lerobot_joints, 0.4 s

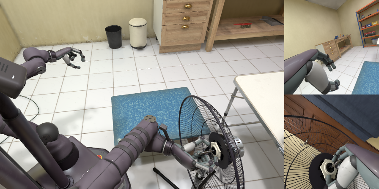R joints -10 -29 -12 136 59 -88 19, 347 -543 799, 74 -67 7, -67 -74 -1, 26, tips 15 12 122, 15 72 123, 7 35 80, -9 32 70, -22 32 62. L joints -25 -44 -11 133 -42 29 39, 427 300 794, 50 -30 -81, -87 -18 -47, 34, tips 15 -17 139, 24 -66 140, 6 -66 141, -9 -32 70, -22 -32 62. Torso joints 27. Camera -80 -558 1406, 57 45 -69, 61 -79 -2
{"right_j1.pos": -9.9, "right_j2.pos": -29.0, "right_j3.pos": -11.7, "right_j4.pos": 135.8, "right_j5.pos": 59.4, "right_j6.pos": -87.6, "right_j7.pos": 18.6, "right_grip.pos": 23, "right_thumb_x.pos": 14.9, "right_thumb_y.pos": 11.9, "right_thumb_z.pos": 122.1, "right_index_x.pos": 15.5, "right_index_y.pos": 71.7, "right_index_z.pos": 122.9, "right_middle_x.pos": 6.6, "right_middle_y.pos": 34.8, "right_middle_z.pos": 79.9, "right_ring_x.pos": -8.9, "right_ring_y.pos": 32.2, "right_ring_z.pos": 70.0, "right_little_x.pos": -21.7, "right_little_y.pos": 31.7, "right_little_z.pos": 62.4, "left_j1.pos": -25.4, "left_j2.pos": -43.6, "left_j3.pos": -10.8, "left_j4.pos": 132.8, "left_j5.pos": -42.2, "left_j6.pos": 28.7, "left_j7.pos": 38.7, "left_grip.pos": 30, "left_thumb_x.pos": 15.0, "left_thumb_y.pos": -16.9, "left_thumb_z.pos": 139.3, "left_index_x.pos": 23.9, "left_index_y.pos": -65.9, "left_index_z.pos": 140.4, "left_middle_x.pos": 6.3, "left_middle_y.pos": -66.4, "left_middle_z.pos": 140.6, "left_ring_x.pos": -8.9, "left_ring_y.pos": -32.2, "left_ring_z.pos": 69.7, "left_little_x.pos": -22.3, "left_little_y.pos": -32.0, "left_little_z.pos": 62.5, "t1.pos": 26.5}

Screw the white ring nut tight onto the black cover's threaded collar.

{"right_j1.pos": -9.7, "right_j2.pos": -29.0, "right_j3.pos": -11.8, "right_j4.pos": 135.9, "right_j5.pos": 59.2, "right_j6.pos": -87.6, "right_j7.pos": 18.7, "right_grip.pos": 21, "right_thumb_x.pos": 15.4, "right_thumb_y.pos": 15.4, "right_thumb_z.pos": 122.1, "right_index_x.pos": 15.5, "right_index_y.pos": 69.2, "right_index_z.pos": 122.9, "right_middle_x.pos": 6.6, "right_middle_y.pos": 34.8, "right_middle_z.pos": 80.0, "right_ring_x.pos": -9.0, "right_ring_y.pos": 32.2, "right_ring_z.pos": 70.1, "right_little_x.pos": -21.7, "right_little_y.pos": 31.6, "right_little_z.pos": 62.5, "left_j1.pos": -25.4, "left_j2.pos": -43.6, "left_j3.pos": -10.8, "left_j4.pos": 132.8, "left_j5.pos": -42.2, "left_j6.pos": 28.7, "left_j7.pos": 38.7, "left_grip.pos": 30, "left_thumb_x.pos": 14.9, "left_thumb_y.pos": -17.1, "left_thumb_z.pos": 139.2, "left_index_x.pos": 23.9, "left_index_y.pos": -66.0, "left_index_z.pos": 140.4, "left_middle_x.pos": 6.3, "left_middle_y.pos": -66.5, "left_middle_z.pos": 140.7, "left_ring_x.pos": -8.9, "left_ring_y.pos": -32.2, "left_ring_z.pos": 69.8, "left_little_x.pos": -22.3, "left_little_y.pos": -32.0, "left_little_z.pos": 62.6, "t1.pos": 26.5}
